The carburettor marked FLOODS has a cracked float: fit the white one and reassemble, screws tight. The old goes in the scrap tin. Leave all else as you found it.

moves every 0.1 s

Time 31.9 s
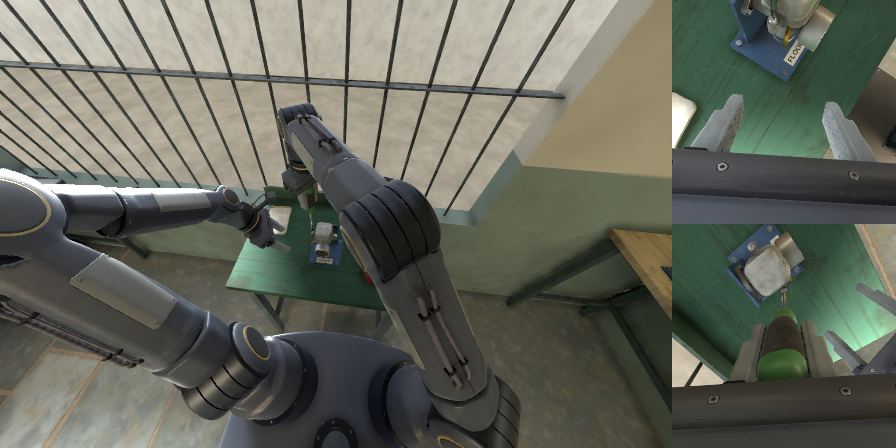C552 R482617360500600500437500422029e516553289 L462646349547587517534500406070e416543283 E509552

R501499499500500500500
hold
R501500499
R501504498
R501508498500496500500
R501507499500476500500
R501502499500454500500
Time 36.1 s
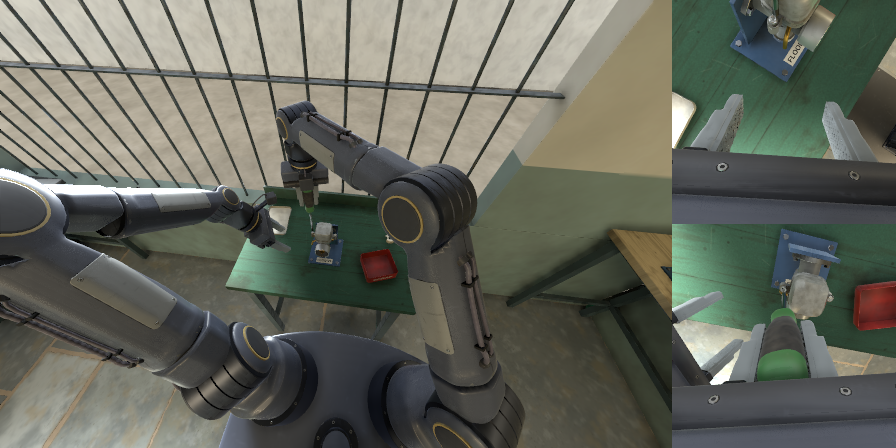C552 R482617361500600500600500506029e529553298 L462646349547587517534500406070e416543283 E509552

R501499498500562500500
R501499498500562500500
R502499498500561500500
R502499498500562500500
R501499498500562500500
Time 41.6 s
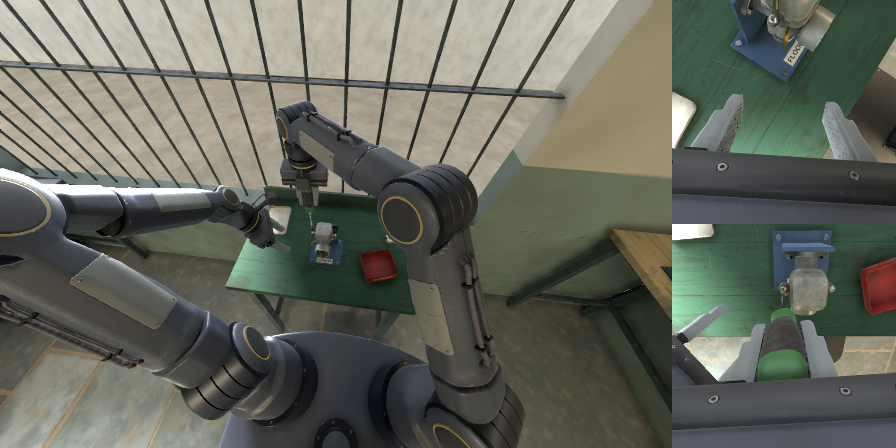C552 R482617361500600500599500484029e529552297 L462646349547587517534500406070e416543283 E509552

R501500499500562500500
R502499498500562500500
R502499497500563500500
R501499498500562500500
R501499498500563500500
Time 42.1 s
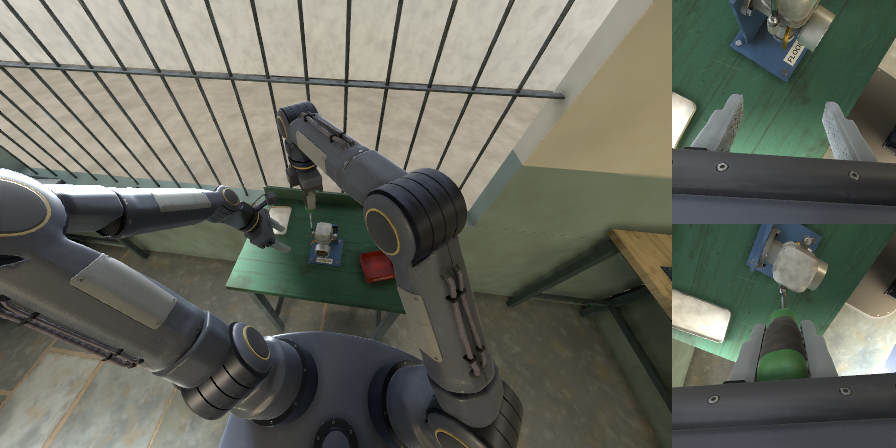C552 R482617360500600500531500405029e523552294 L462646349547587517534500406070e416543283 E509552

R501499498500563500500
R501499498500561500500
R500499498500559500500
R500499499500538500500
hold
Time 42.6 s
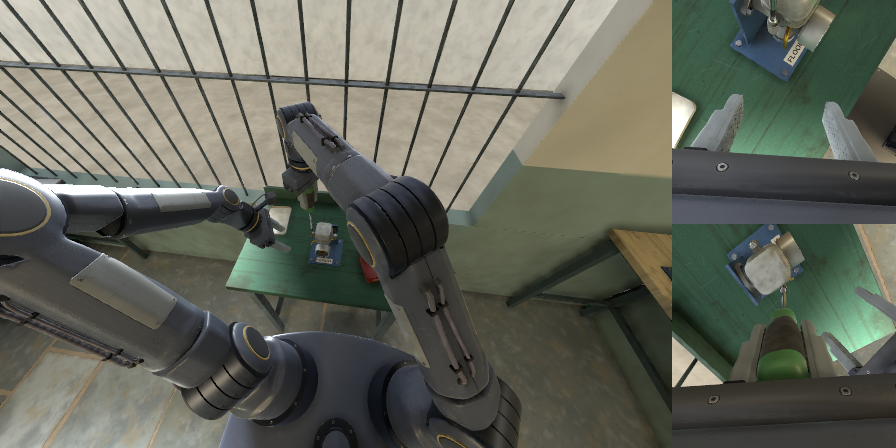C552 R482617360500600500438500421029e518552290 L462646349547587517534500406070e416543283 E509552

R502499499500502500500
hold
hold
hold
R501504498
R501509498500496500500
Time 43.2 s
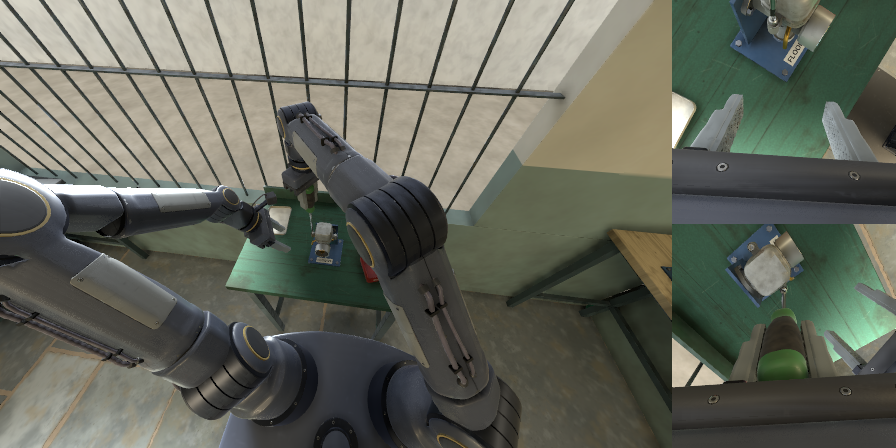C552 R482618360500600500437500422029e518552290 L462646349547587517534500406070e416543283 E509552

R501507499500476500500
R501502499500454500500
R502501500500440500500
R501501500500438501500
R501501500500437501500
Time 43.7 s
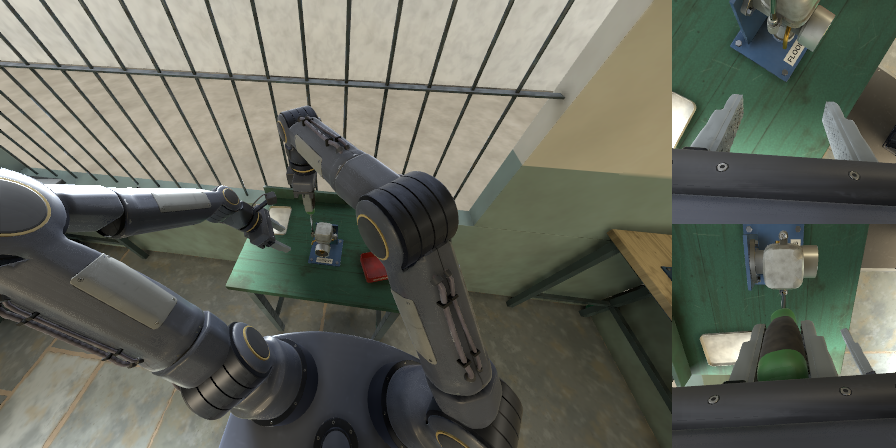C552 R482619360500600500506500400029e522552293 L462646349547587517534500406070e416543283 E509552

R501501499500436500500e508501507
R500501499500437500500
R500501499499436500500
R500501499499437500500
R500501499499438500500
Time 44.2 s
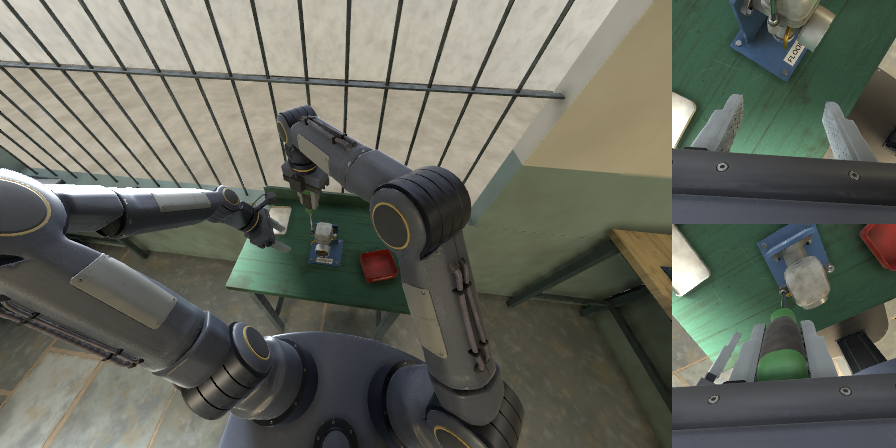C552 R482619361501600501592500461029e527553296 L462646349547587517534500406070e416543283 E509552

R500501498499437500500
R501501498499438500500
R501501498499438500500
R501501497499437500500
R501501497499437500500
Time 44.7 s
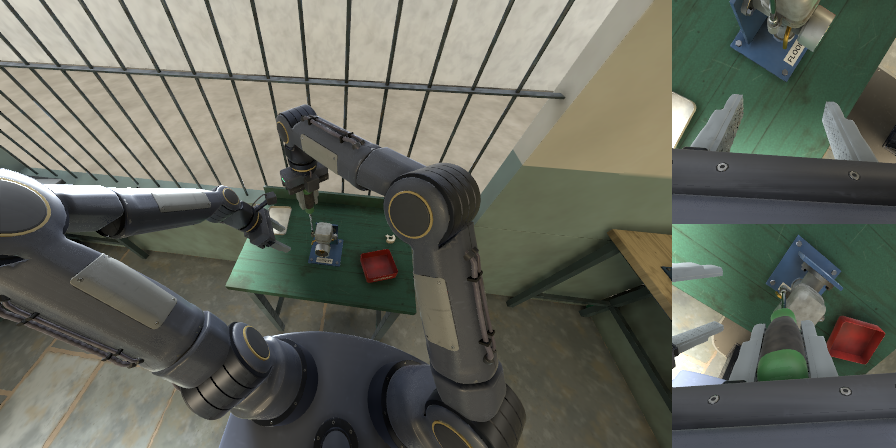C552 R482619361500600501577500564029e532554300 L462646349547587517534500406070e416543283 E509552

R501501497499437499500
R501501497499436499500
R501501497499436499500
R502501497499437499500
R502501497500438499500
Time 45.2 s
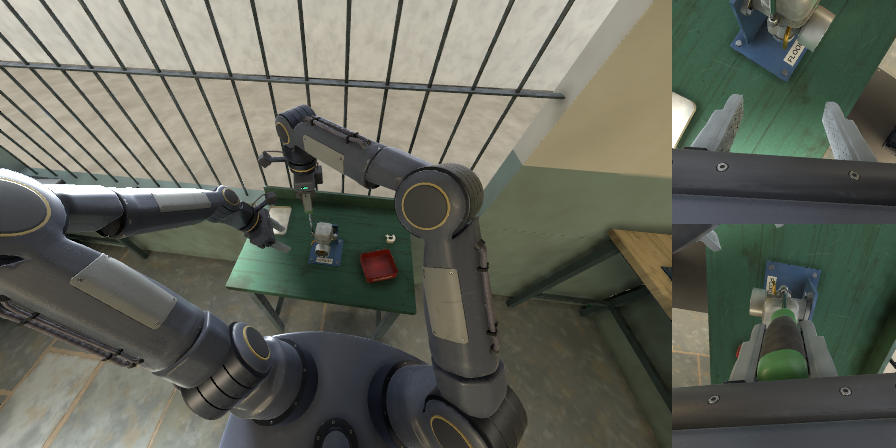C552 R481619360500600500478499597029e537556304 L462646349547587517534500406070e416543283 E509552

R503501497500437500500
R503500498499441500500
R503496499499462499500
R502492498500488499500
R502492498500521499500
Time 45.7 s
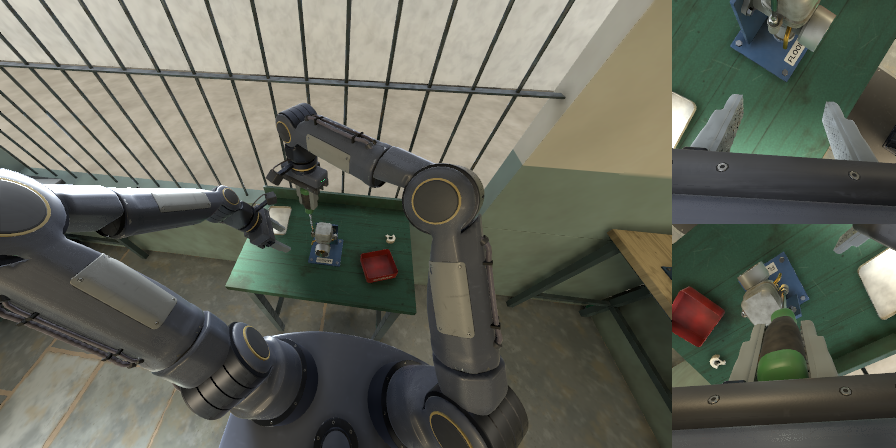C552 R482618360500600500417500555029e539557306 L462646349547587517534500406070e416543283 E509552

R500495499500546500500
R500498500500560500500
R500499500500562500500
R501499500500562500500
R501499500500562500500
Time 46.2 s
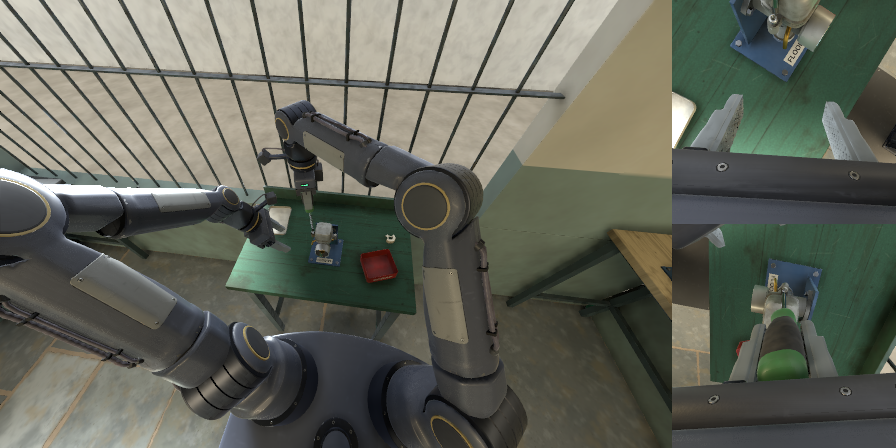C552 R481617360500600500497500600029e536555303 L462646349547587517534500406070e416543283 E509552

R501499500500563500500
R501499499500562499500
R502499499500562499500
R502499499500561500500
R502499499500563500500
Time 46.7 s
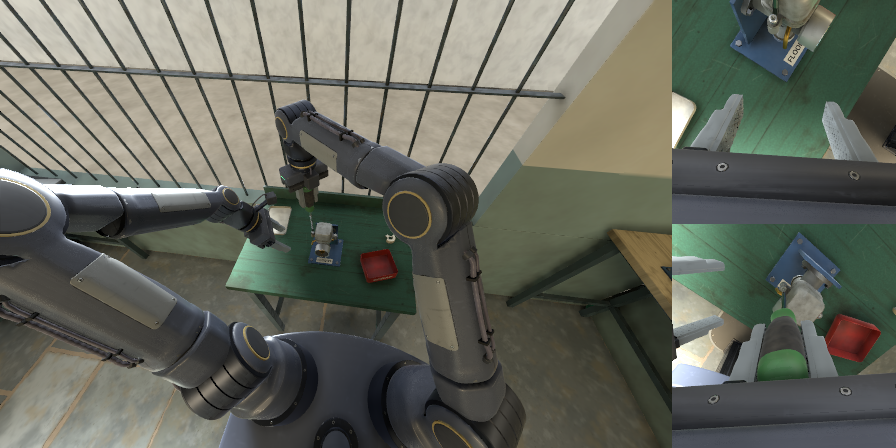C552 R482617361500600500588500548029e531554300 L462646349547587517534500406070e416543283 E509552

R502499499500563500500
R502499498500561500500
R502499498501562500500
R502499498501563500500
R502499498500562500500
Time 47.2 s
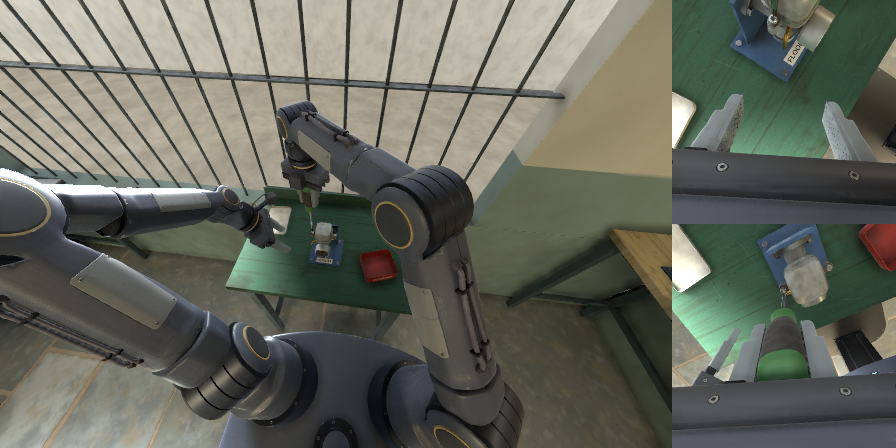C552 R482617361500600500582500443029e527552296 L462646349547587517534500406070e416543283 E509552

R501499498500562500500
R501499498500562500500
R501499498500561500500
R501499498500562500500
R501499498500562500500
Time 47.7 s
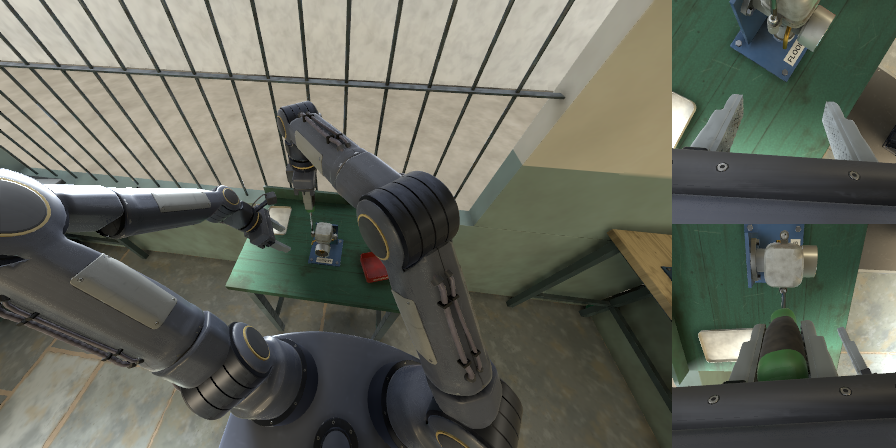C552 R482617360500600500487500401029e521552292 L462646349547587517534500406070e416543283 E509552

R500499498500557500500
R501499498500537500500
hold
R501499499500503500500
hold
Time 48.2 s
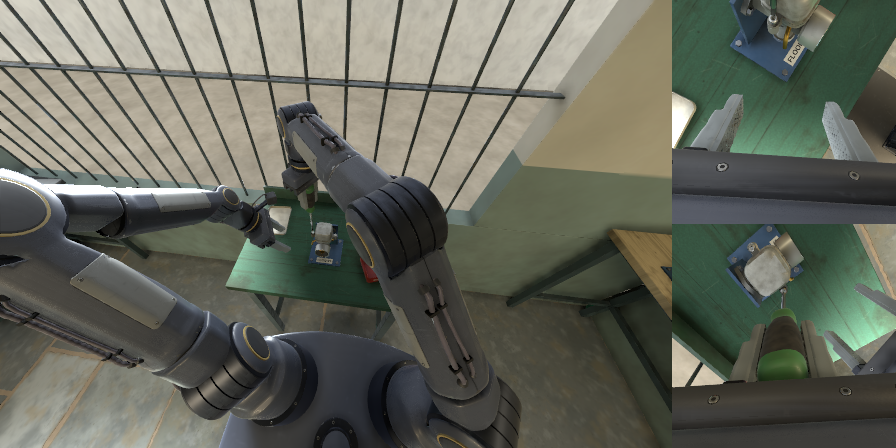C552 R482617360500600500437500422029e518552290 L462646349547587517534500406070e416543283 E509552

hold
R501504498
R501508498501496500500
R501507499500476500500
R501502499500453500500
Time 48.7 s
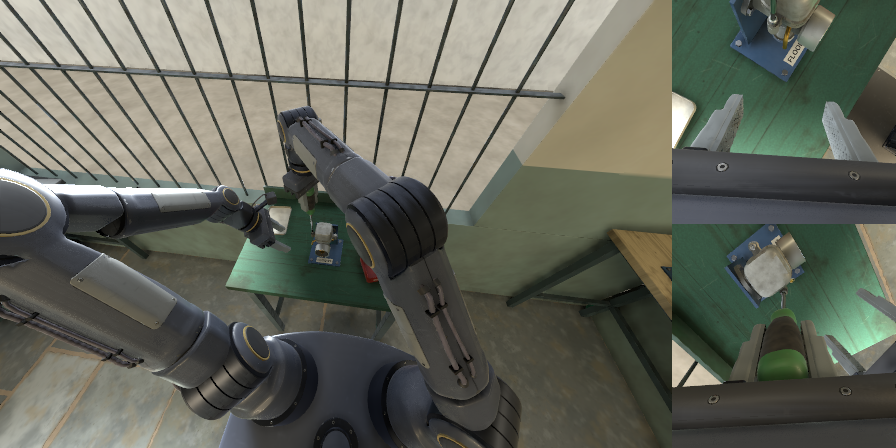C552 R482619360500600500446500416029e518552291 L462646349547587517534500406070e416543283 E509552

R502502500500440500500
R502502500500438501500
R501502500499437501500
R501502500499437500500
R500502499500438500500
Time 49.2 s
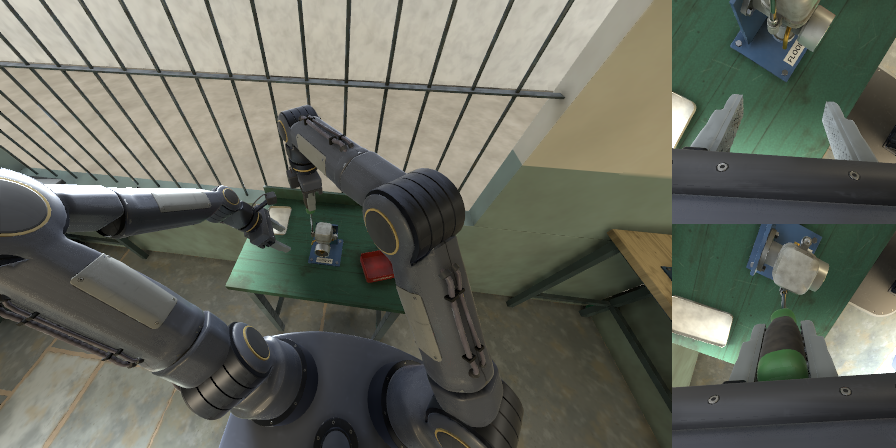C552 R482619361500600500548500412029e524552295 L462646349547587517534500406070e416543283 E509552

R501502499500436500500
R500502499499436500500
R500502499499437500500
R500502498499438500500
R501502498499436500500
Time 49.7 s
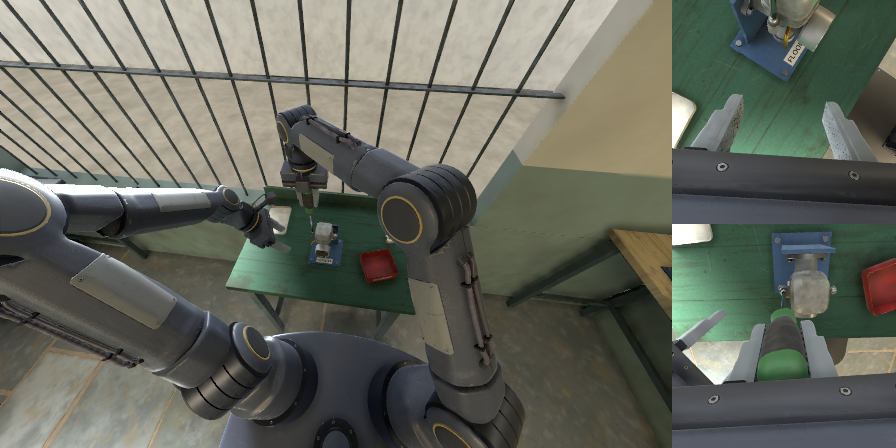C552 R482619361500600501600500504029e530553298 L462646349547587517534500406070e416543283 E509552

R501502498499438500500
R501502498499437500500
R501502497499437499500
R501502497499436499500
R501502497499436499500
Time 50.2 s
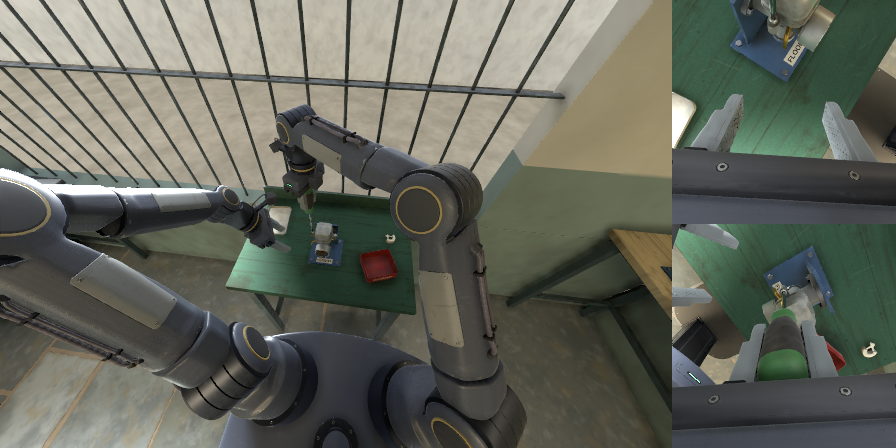C552 R481619361500600501542499591029e535555302 L462646349547587517534500406070e416543283 E509552

R502501497499438499500
R502502497500438499500
R502502497500437499500
R502501498500438499500
R503501498499441499500
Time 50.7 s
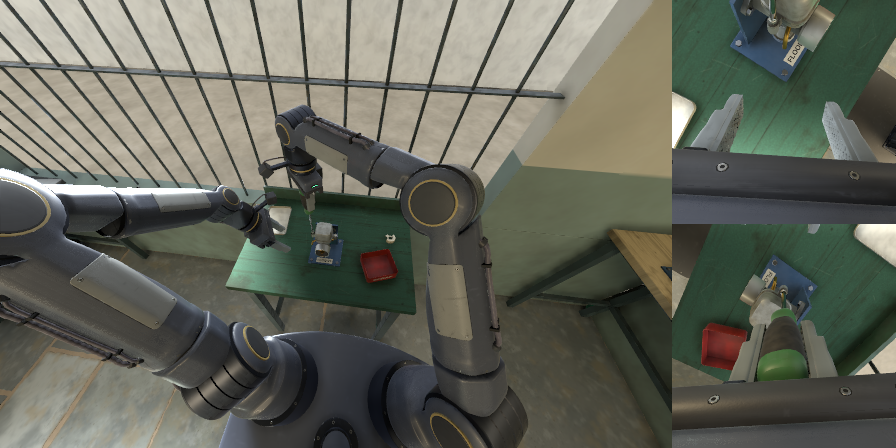C552 R481619360500600501439499579029e539557306 L462646349547587517534500406070e416543283 E509552

R503496499499461500500
R502492499500488500500
R501492499500522499500
R500496498500547499500
R501498499500559500500
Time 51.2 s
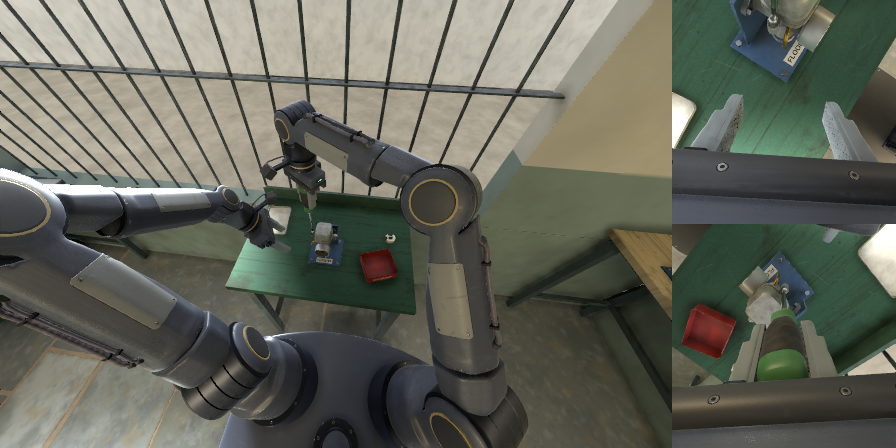C552 R481617360500600500437500578029e538557306 L462646349547587517534500406070e416543283 E509552

R501498500500561500500
R501499500500562500500
R501499500500563500500
R501499500500561500500
R502499500500562500500
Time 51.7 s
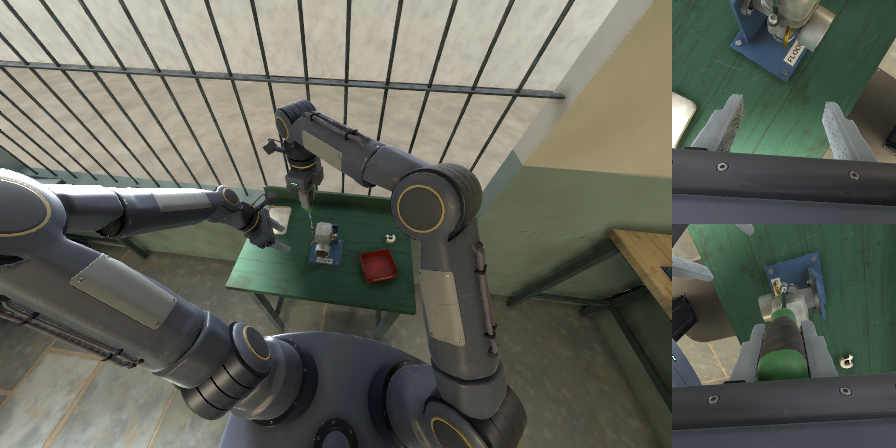C552 R481617361500600500540500591029e534555302 L462646349547587517534500406070e416543283 E509552

R502500499500562500500
R502499498500562500500
R502499499500561500500
R502499499500562500500
R502499499500563500500
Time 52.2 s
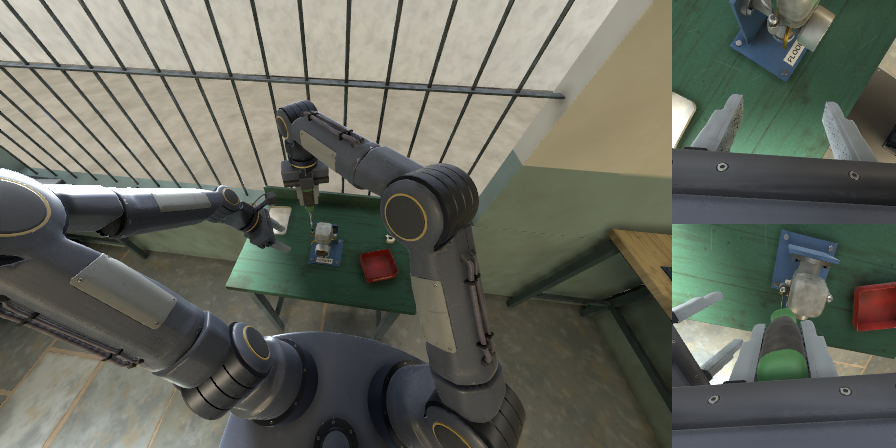C552 R482617361500600500600500506029e530553299 L462646349547587517534500406070e416543283 E509552

R501499498500562500500
R501499498500563500500
R501499497500563500500
R502499497500563500500
R502499498500562500500
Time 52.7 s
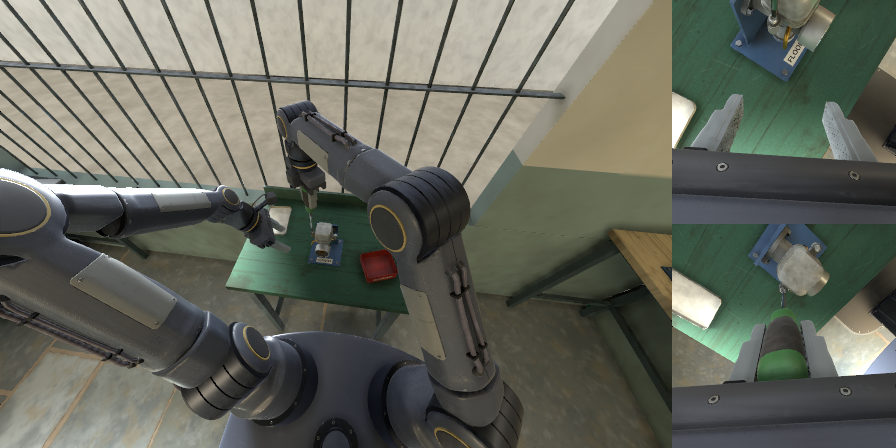C552 R482617360500600500551500414029e525552294 L462646349547587517534500406070e416543283 E509552

R501499498500562500500
R501499498500562500500
R500499498500562500500
R500499498500559500500
R500499498500538500500
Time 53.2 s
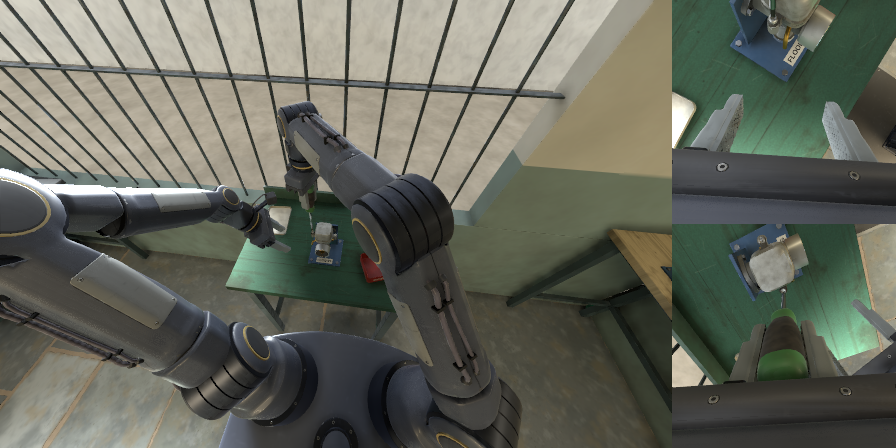C552 R482617360500600500448500415029e519552291 L462646349547587517534500406070e416543283 E509552

R501499498500515500500
hold
hold
R501504499
R502508499500496500500
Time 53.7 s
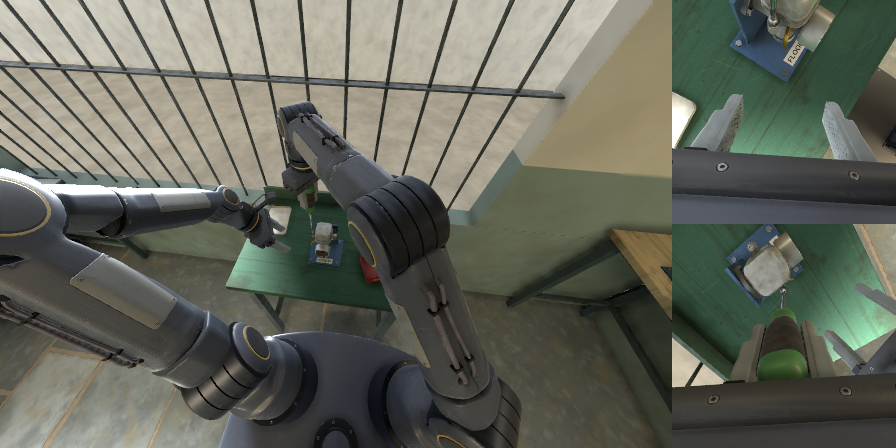C552 R482617360500600500437500422029e519552290 L462646349547587517534500406070e416543283 E509552

R502507499500476500500
R502502499500453500500
R501502499500440500500
R501502500500437500500
R501501500500436500500
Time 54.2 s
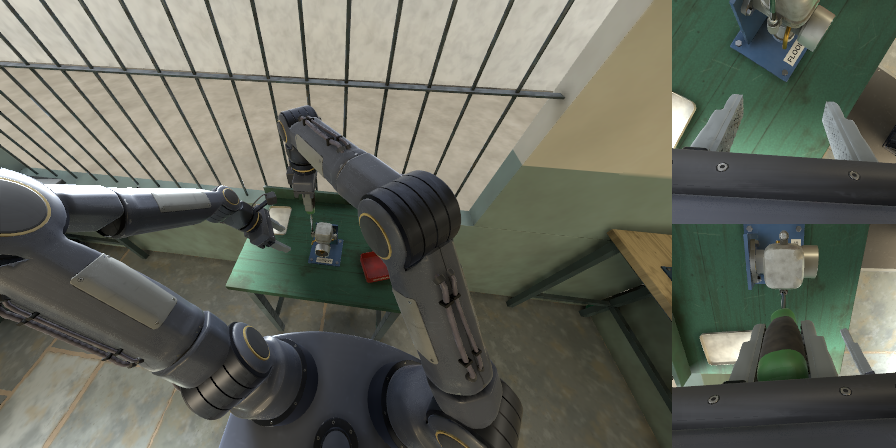C552 R482619360500600501507501400029e523552293 L462646349547587517534500406070e416543283 E509552

R501501500499436500500
R501501500499437500500
R501502499499437500500
R501501499500437500500
R500501499500437500500
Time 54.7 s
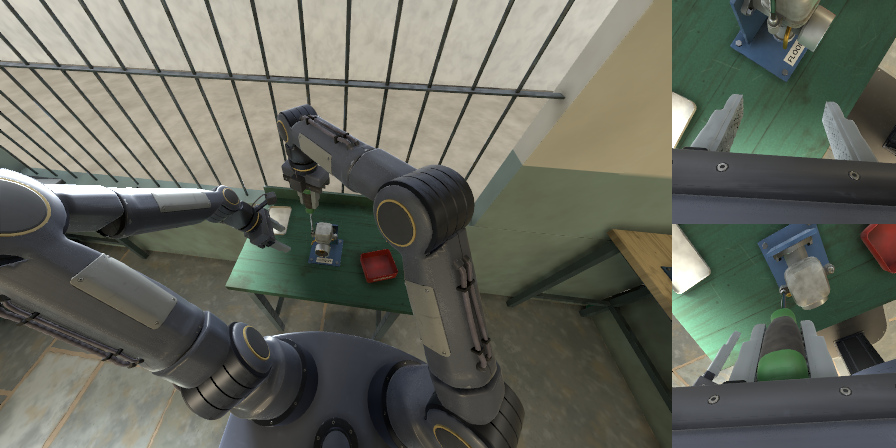C552 R482619361500600501593500463029e528553297 L462646349547587517534500406070e416543283 E509552

R500501499499438500500
R500501498499437500500
R500501498499437500500
R500501498499436500500
R501501497499437500500
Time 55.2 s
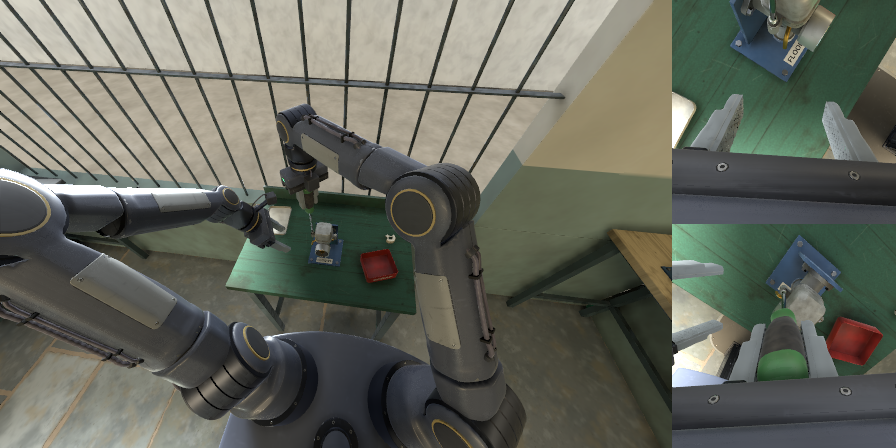C552 R481619361500600500575500566029e533554301 L462646349547587517534500406070e416543283 E509552

R501501497500436500500
R501501497500436499500
R501501497499436499500
R501501497499436499500
R502501497500437500500
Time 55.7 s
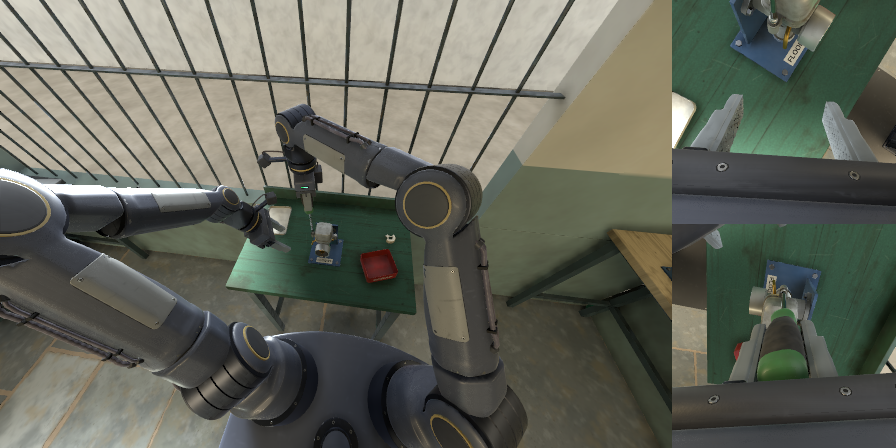C552 R481619360500600500474500597029e537557305 L462646349547587517534500406070e416543283 E509552

R503501497500437500500
R503500498500438500500
R502500498500437499500
R502500498500438499500
R503500498500437500500
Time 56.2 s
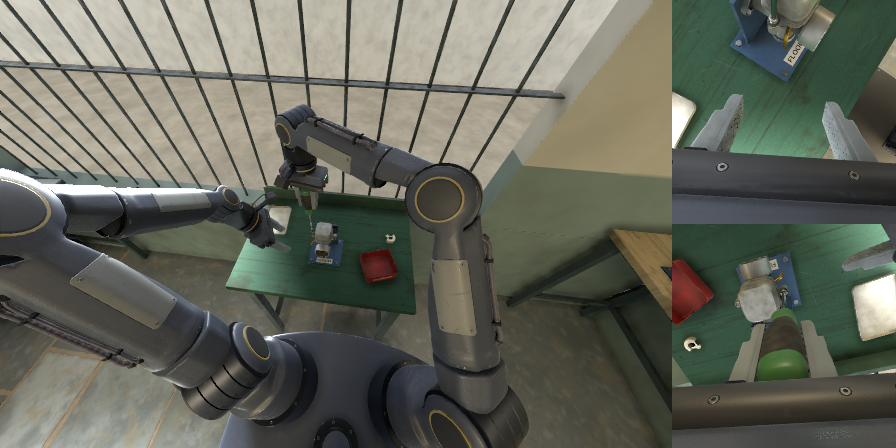C552 R481619360500600500402500521029e541559308 L462646349547587517534500406070e416543283 E509552

R503499499500441500500
R503498499500461500500
R502497499500485500500
R501496499500497500500
R501496498
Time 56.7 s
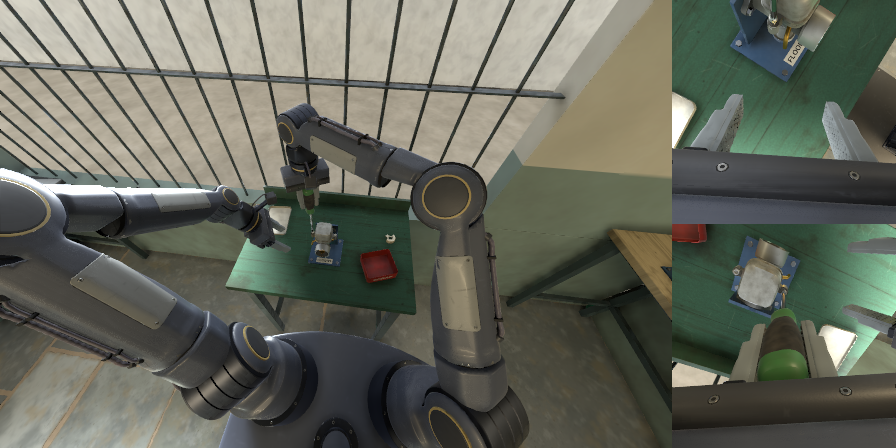C552 R482618360500600500406500465029e543561310 L462646349547587517534500406070e416543283 E509552

R501495498
R501495498
R501496499
hold
hold
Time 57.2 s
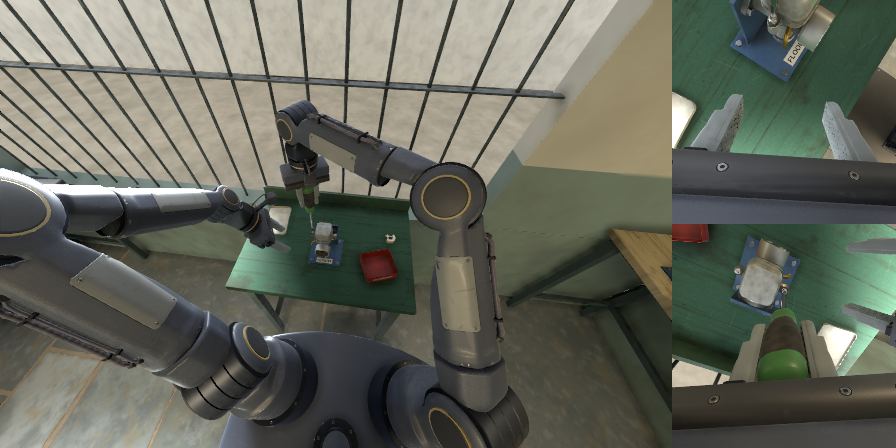C552 R482617360500600500406500465029e543560310 L462646349547587517534500406070e416543283 E509552

hold
R500489499500519500500
R500481499500539500500
R500478499501552500500
R502484498500556500500
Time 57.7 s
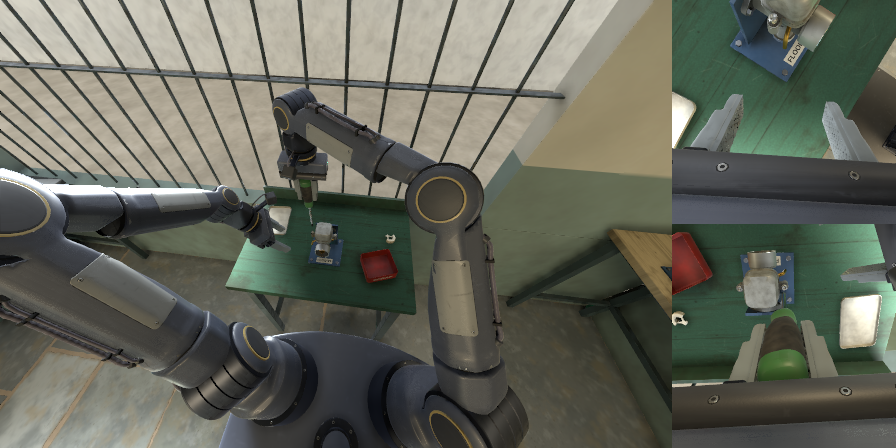C552 R482610360500600500402500519029e540558307 L462646349547587517534500406070e416543283 E509552

R504489498500558500500
R507492498500558500500
R508494498500559500500
R509496498500559500500
R510497498500559500500
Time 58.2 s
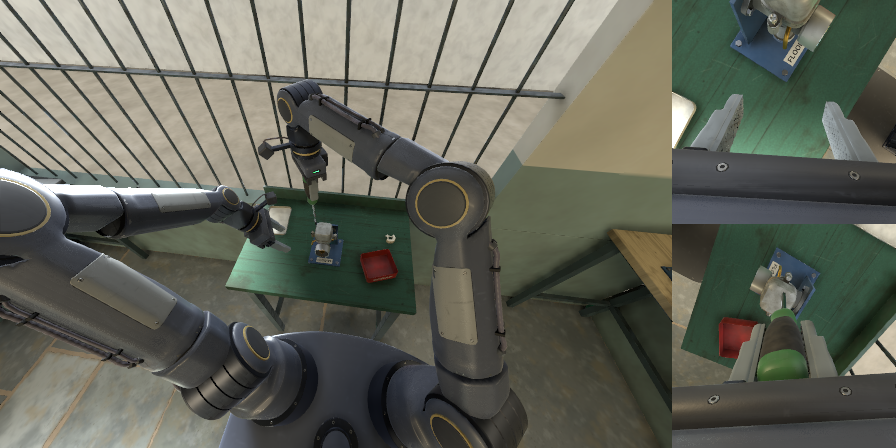C552 R485607360500600500466500594029e539554303 L462646349547587517534500406070e416543283 E509552

R511498498500559500500
R511499497500559500500
R510499497500559500500
R510499497500558500500
R511499498500559500500
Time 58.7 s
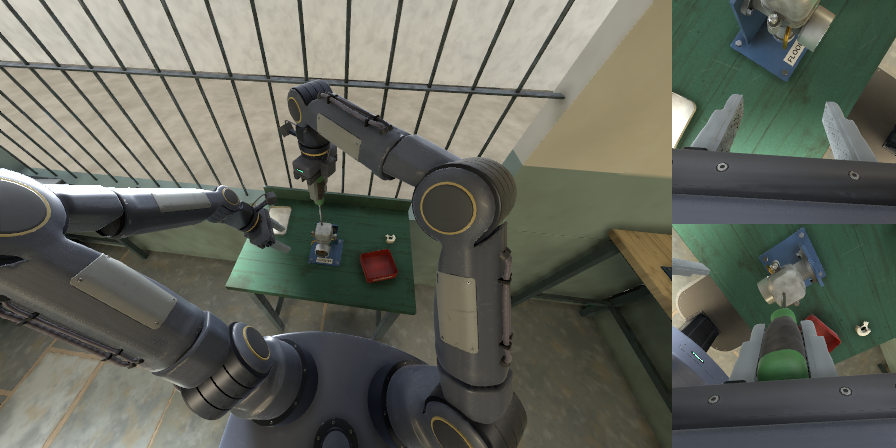C552 R490607359500600500564500577029e540550298 L462646349547587517534500406070e416543283 E509552

R512499498500560500500
R511499498500559500500
R511499497500559500500
R511499497500559500500
R511499497500559500500
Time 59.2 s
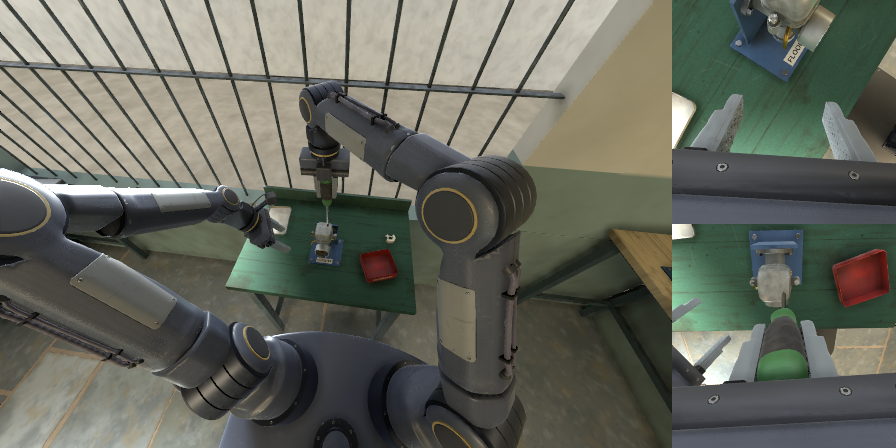C552 R495607358500600500599500484029e539546293 L462646349547587517534500406070e416543283 E509552

R510499498500558500500
R510500498500559500500
R510501498500559500500
R509503497500560500500
R508505497500559500500
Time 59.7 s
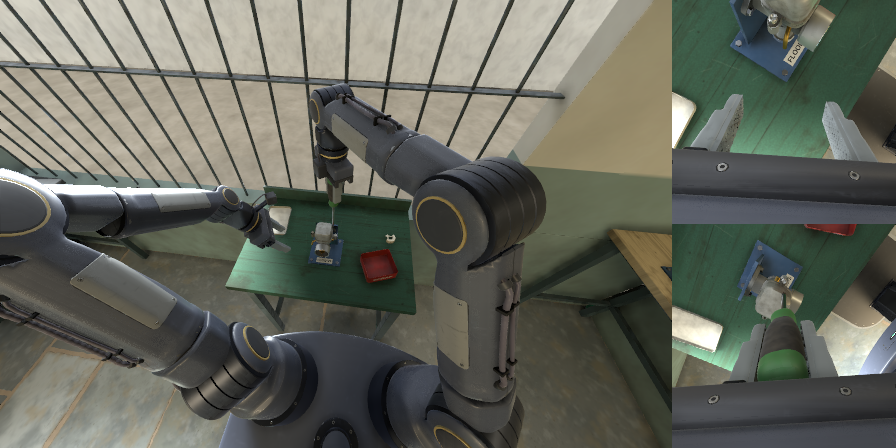C552 R500609358500600500536500407029e536544289 L462646349547587517534500406070e416543283 E509552

R506507497500559500500
R505511498500559500500
R503515498501559500500
R501518498500555500500
R500514498500536500500
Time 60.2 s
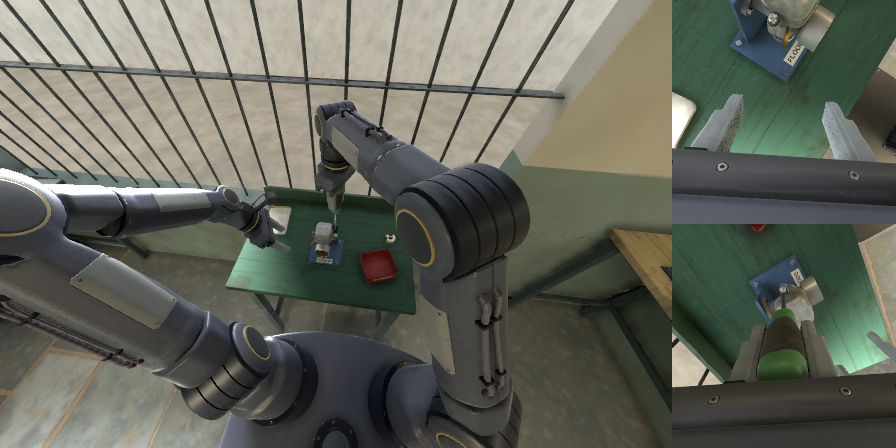C552 R501616357500600500441500419029e530544285 L462646349547587517534500406070e416543283 E509552

R501508499
hold
R501500498500500500500
hold
hold
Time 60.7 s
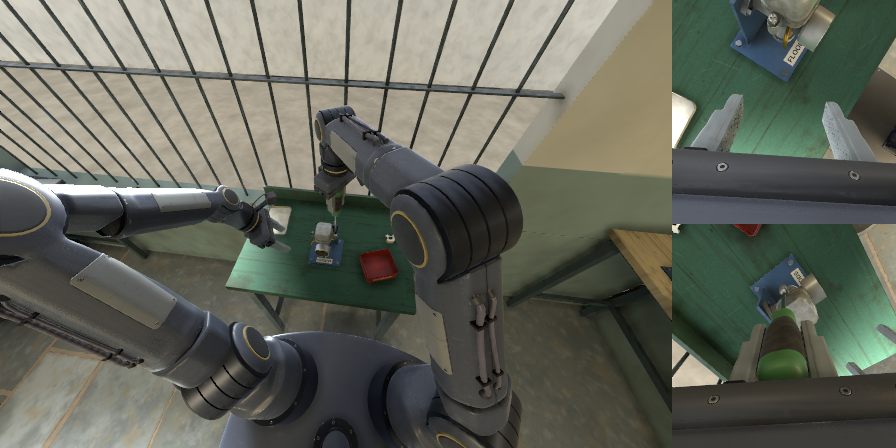C552 R501617357500600500437500423029e529544285 L462646349547587517534500406070e416543283 E509552

R501505499
R500510499500496500500
R501508499500476500500
R501503499500454500500
R502503499500440501500
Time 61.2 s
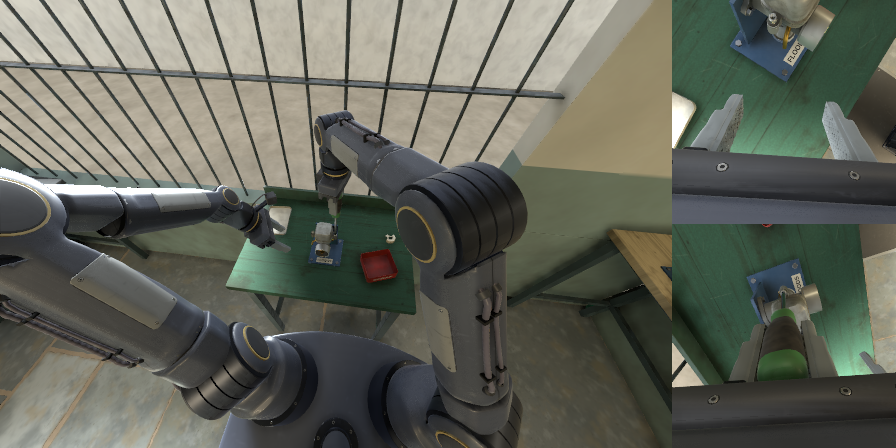C552 R501620358501600500474501404029e531544287 L462646349547587517534500406070e416543283 E509552

R501502500500437501500
R501501500500436500500
R500501500499438500500
R501501499499438501500
R501501499499437501500
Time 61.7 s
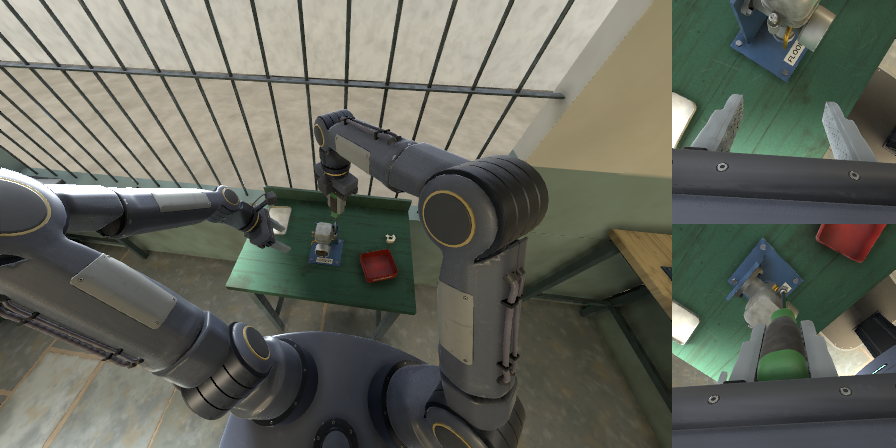C552 R501620358500600501574500433029e539545291 L462646349547587517534500406070e416543283 E509552

R500501498499437501500
R500501498499437500500
R500501498499437500500
R500501498499437500500
R500501498499436500500
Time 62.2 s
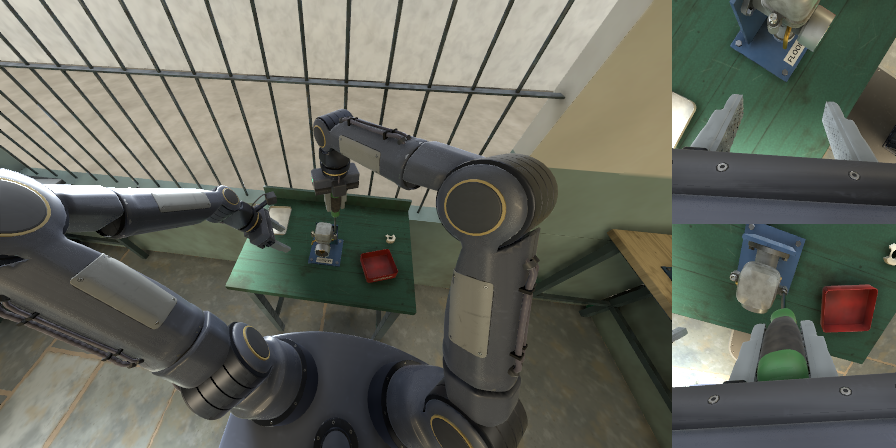C552 R500620358500600501597499526029e545546295 L462646349547587517534500406070e416543283 E509552

R500501497499438500500
R500501497499438500500
R501501497499437500500
R501501497499438500500
R501501497499437499500
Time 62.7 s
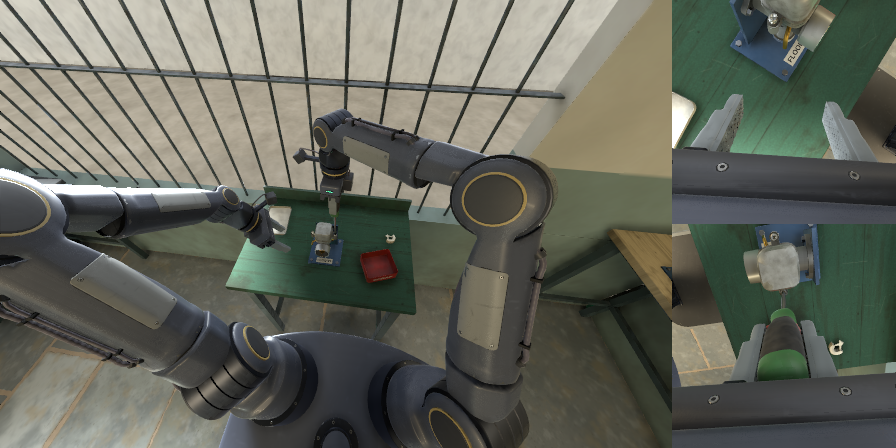C552 R500620358500600501510499599029e552549299 L462646349547587517534500406070e416543283 E509552

R501501497499438499500
R502501497499438499500
R502501497499437500500
R503500497499440500500
R502496498500461500500
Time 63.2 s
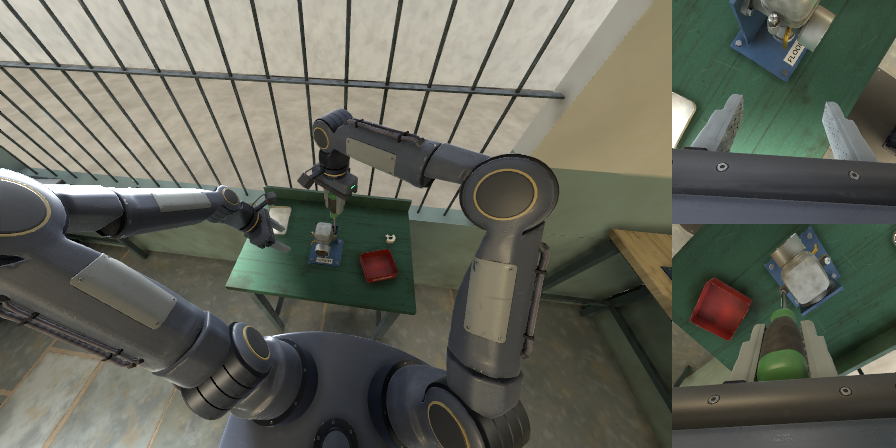C552 R500620357500600500419500558029e557552303 L462646349547587517534500406070e416543283 E509552

R502492498500489500500
R501491499500522499500
R500495499500547500500
R500499500500560500500
R501499500500563500500
